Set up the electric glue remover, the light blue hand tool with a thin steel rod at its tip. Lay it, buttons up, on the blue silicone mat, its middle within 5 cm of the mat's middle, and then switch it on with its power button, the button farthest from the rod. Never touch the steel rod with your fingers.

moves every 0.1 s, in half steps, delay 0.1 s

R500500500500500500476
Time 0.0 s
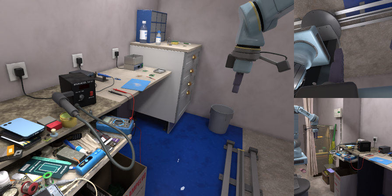C524 R568547368499600500546500589072e572470291

R490502499500504500500
R474508496502508501500
R454514492502514504500
R435518489502520504500
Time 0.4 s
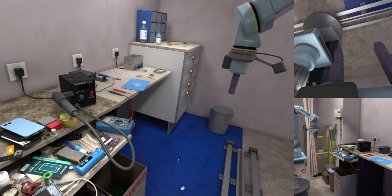C524 R565548367499600500549500587048e572470291

R418524488503524505500
R404528486505528504500
R398530484505532504500
R392532484505534507500
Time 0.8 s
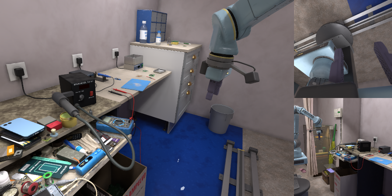C524 R549553365496600503563500577048e570470291

R395532484505534507500
R394532485506534505500
R395530487506532505500
R395530484506532505500
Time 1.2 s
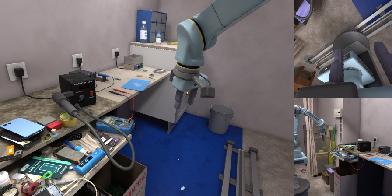C524 R523561361494599509582500557048e564470296

R397532485507534504500
R395532484507534504500
R397530485507534504500
R397530485507534504500
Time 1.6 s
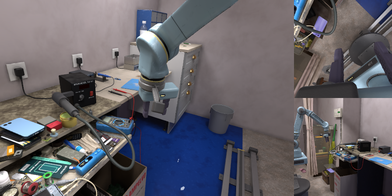C524 R503567359495599515593500538048e554473302

R397532485507532504500
R397532485506532502500
R400532485506534502500
R398532484507534501500
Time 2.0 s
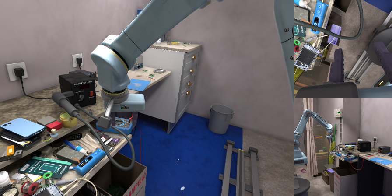C524 R478574355498598521599500511048e537478306

R400536485508534499500
R404538489507534501500
R410544491507534501500e413558499
R417550492508534499500e415564498
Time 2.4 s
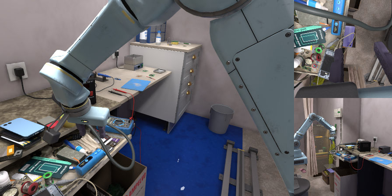C524 R456582353504596526599500485048e517489306

R435562499507532498500
R455574506507530498500
R481578513506524500500
R498572514506518500500
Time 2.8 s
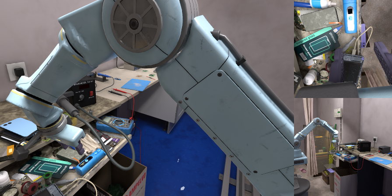C524 R443596353513595530593499462048e500503306

R507556514503514500500
R508538509500510500500
R505520507
hold
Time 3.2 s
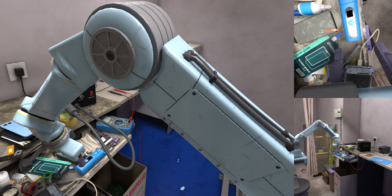C524 R444607356516594530589500453048e493511307

hold
R502500501501500498500
R508506509
R514514520
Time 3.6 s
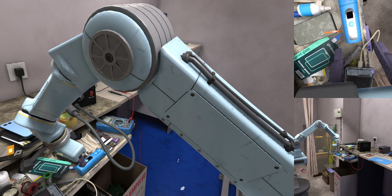C524 R445607356516594530589500453048e493512307

R519520533
R521524537
R521528531
R515532523
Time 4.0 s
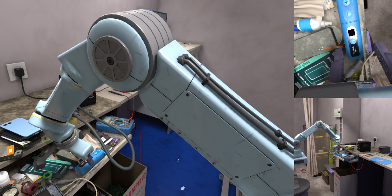C524 R449612363516594530589500453048e493513311

R508530515
R505528510
R503524505
R503520503
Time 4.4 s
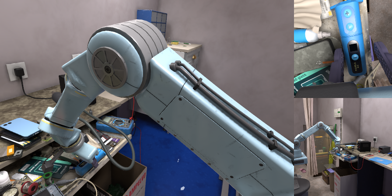C524 R451619366516594530588500453048e492517314

R502512501
hold
hold
hold
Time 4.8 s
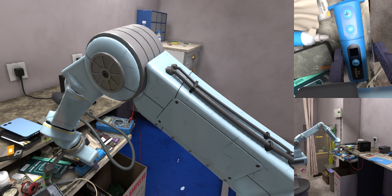C524 R451621366516594530589500453048e491518314

R500500500500500500478
hold
hold
hold
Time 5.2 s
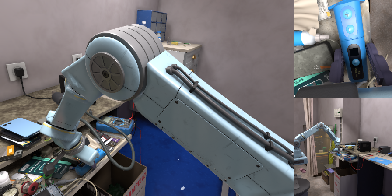C524 R451621366516594530589500453033e491518314

hold
hold
R498492496
R495478493500500500490
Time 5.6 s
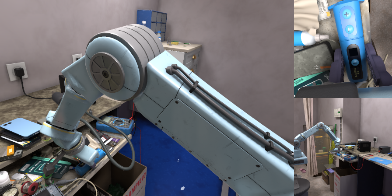C524 R451621366516594530588500453033e491518314

R493460481500498500500
R489450467500494500500
R487448444500484500500e520458464
R486460422500472500500e521456454
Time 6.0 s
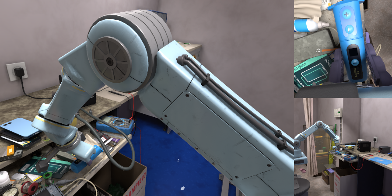C524 R449612360515594531590500457032e493513311

R486466406500466500500e520456449
R484466402500464500500e522458447
R488458413500464500500e528458453
R489446424500462500500e535456462
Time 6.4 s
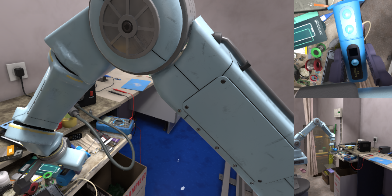C524 R446604341506594534598500481032e498504300

R490426441500464500500e543452474
R493410459500466500500e554448486
R495400478500468500500
R497398492500470500500
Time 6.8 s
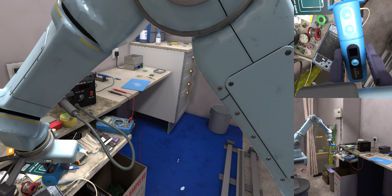C524 R444587329497594534600500508032e507493294

R497406500500474500500
R499422502500480500500
R500442500500484500500
R499458502502490501500
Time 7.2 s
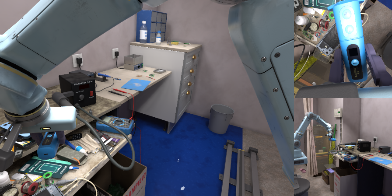C524 R444569329491594533597500526032e518485294

R499476502501494498500
hold
R500500500500500500500
R500500500
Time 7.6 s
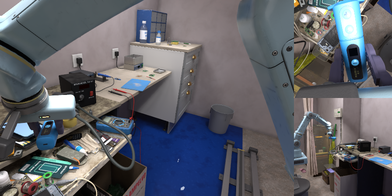C524 R444564329490594533595500530032e521484294

hold
B500499500
B500494500
B500488500
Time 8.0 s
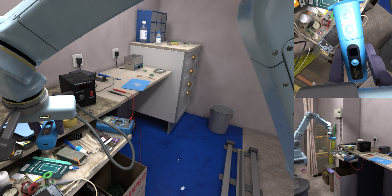C524 R444564329490594533596500530032e521484294

B500481500
B500474500
B500468500
B500462500
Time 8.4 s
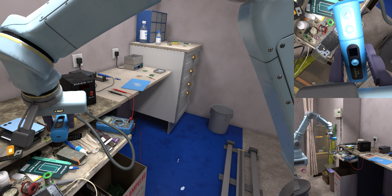C524 R448564337490594533596500530032e525484301

B500457500
B500452500
B500447500
B500443501
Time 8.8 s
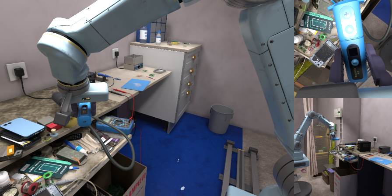C524 R456564352490594533596500530032e533484317

B500440501
B500437500
B499434500
B499432500
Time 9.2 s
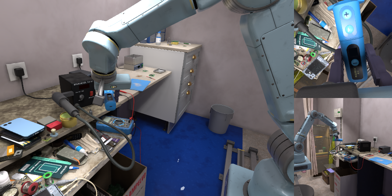C524 R468564375490594533596500530032e545484341

B500430500
B500429500
B500430501
B500430501
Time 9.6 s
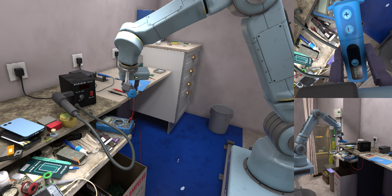C524 R484564405490594533595500530032e559484367

B500431500
B500432500
B499435500
B499438500
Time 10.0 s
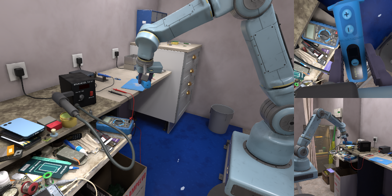C524 R496564428490594533595500530032e573484394

B500441500
B500444500
B500448500
B500454500
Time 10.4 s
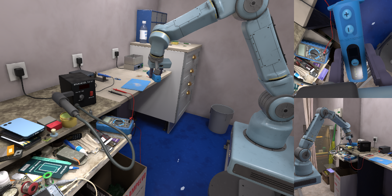C524 R509564454490594533595500530032e585484417

B500459500
B500465501
B499470501
B499477500
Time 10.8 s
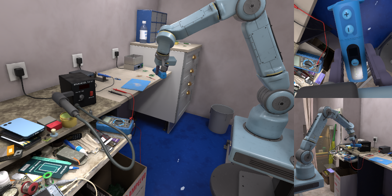C524 R517564469490594533595500530032e594484433

B500483500
B501489500
hold
hold
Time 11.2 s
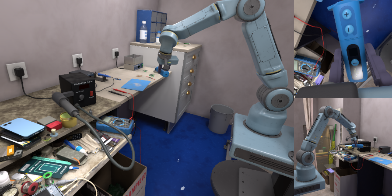C524 R520564475490594533595500530032e597484440

hold
hold
hold
R492504512500496500500
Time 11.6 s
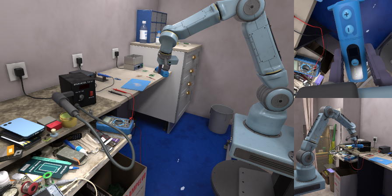C524 R520564475490594533595500530032e598484440

R485510524500490500500
R474518539500484500500
R467520551500480500500
R458526564500474500500
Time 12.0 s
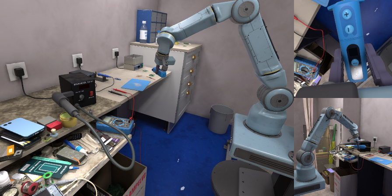C524 R516567481487594532592500538032e595486444

R453530573500470500500
R450534579500468500500
R450534579502468501500
R449532580502468501500
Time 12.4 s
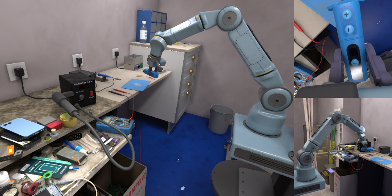C524 R506574497481594528581500558032e587494455

R449532577500468500500
R450536576499468502500
R453538573500470503500
R458542567502474501500
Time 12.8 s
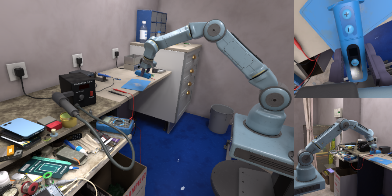C524 R496580511475594523567500574032e580508470

R463546555502478501500
R474552539500486500500
R485552524500492500500
R491546511
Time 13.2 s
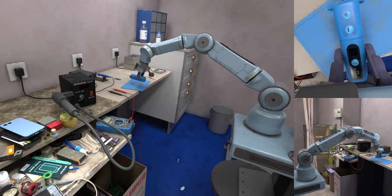C524 R488592524472594518554500584032e574524480

R496534505
R499522502
R500518500
hold
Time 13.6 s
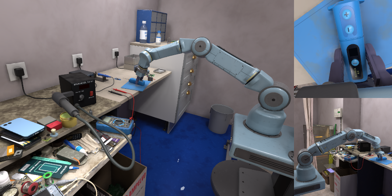C524 R487598525471594518553500585033e573529482

hold
R500500500
hold
hold
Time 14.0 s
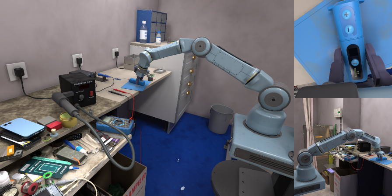C524 R487598525471594518553500585032e572529482

hold
R500502500500500500515
hold
hold
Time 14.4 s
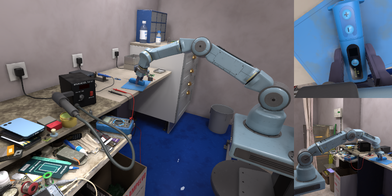C524 R487598525471594518553500585032e573529482

hold
hold
hold
R500498500
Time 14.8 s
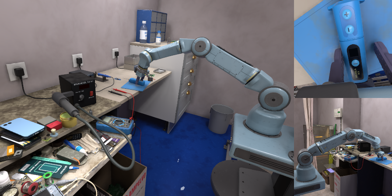C524 R487599525471594518553500585048e572529482

R500492500
R498484499
R498468496
R500456497
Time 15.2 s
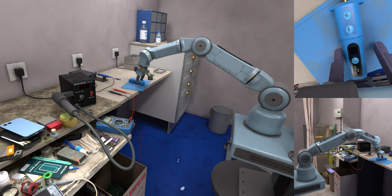C524 R487596525471594518553500585048e573529482

R508458509
R516470524
R517490526
R513508519
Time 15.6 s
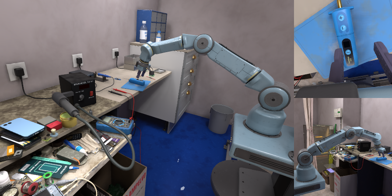C524 R489589527471594518553500585048e575525482

R508518512
R503518505
R500516500
R500514500
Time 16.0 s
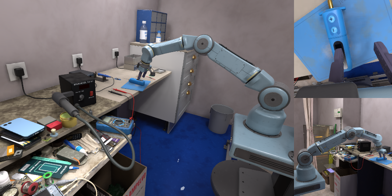C524 R491591530471594518553500585048e576526484

hold
hold
hold
R500510500
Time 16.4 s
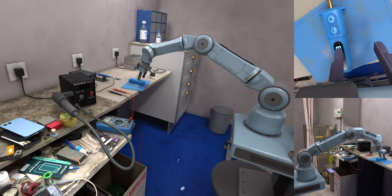C524 R491592530471594518553500585048e576526484

hold
R501508498498500499524
R501494498
R503478497
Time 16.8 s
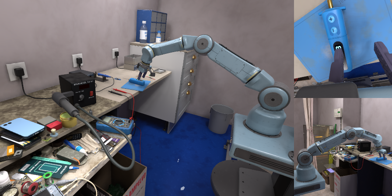C524 R491592530471594518553500585051e576526484

R514456491
R529444482
R546442471
R557448465
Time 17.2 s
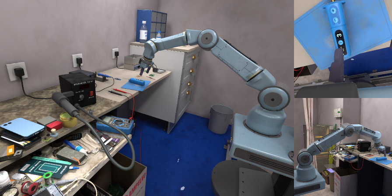C524 R495583527471594518553500585072e579519482

R556454466
R545466473
R530476481
R519484487
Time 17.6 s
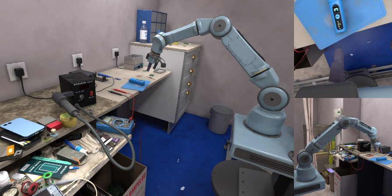C524 R506574520471594518553500585072e590504477

R508494494
hold
hold
hold
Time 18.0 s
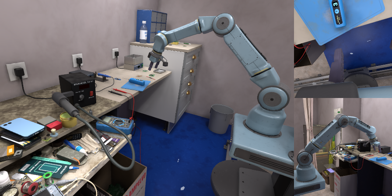C524 R508572519471594518553500585072e592501476

hold
hold
hold
hold
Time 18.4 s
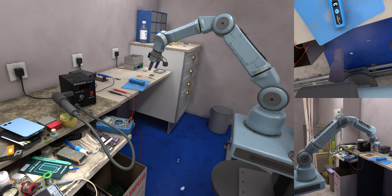C524 R508572519471594518553500585072e592501476

hold
hold
hold
hold
